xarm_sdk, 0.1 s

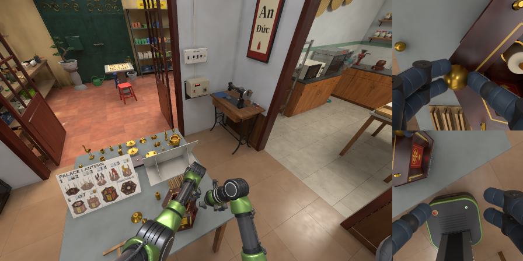R 463 -129 1097, 17 -2 -99, -9 -100 0, 53, tips 0 -36 145, 12 35 146, -12 34 146. L 584 -45 985, 2 -21 -98, -12 97 -21, 16, tips 0 17 145, 12 -15 146, -12 -17 146. Base. Head -6 38. Camera 120 -10 1841, 78 -9 -61, -11 -99 0
right.set_servo_cartesian([462.8, -128.6, 1096.5, 179.8, -9.8, -5.2])
right.set_gripper_position(357)
right.move_thumb(0.0, -35.6, 145.2)
right.move_index(11.5, 34.6, 146.5)
right.move_middle(-11.5, 34.4, 146.3)
left.set_servo_cartesian([584.4, -44.7, 984.7, -167.6, -0.3, -173.0])
left.set_gripper_position(108)
left.move_thumb(0.0, 17.3, 144.5)
left.move_index(11.5, -14.9, 145.9)
left.move_middle(-11.5, -16.6, 146.4)
base.move(0.0, 0.0, 0.0)
head.move(-6.3, 37.8)

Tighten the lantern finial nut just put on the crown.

right.set_servo_cartesian([462.9, -128.8, 1096.4, 179.7, -9.8, -5.2])
right.set_gripper_position(360)
right.move_index(11.5, 34.9, 146.5)
right.move_middle(-11.5, 34.7, 146.3)
left.set_servo_cartesian([585.4, -44.8, 984.8, -167.6, 0.2, -208.0])
left.set_gripper_position(8)
left.move_thumb(0.0, 4.3, 139.8)
left.move_index(11.5, -8.6, 143.6)
left.move_middle(-11.5, -6.0, 142.5)
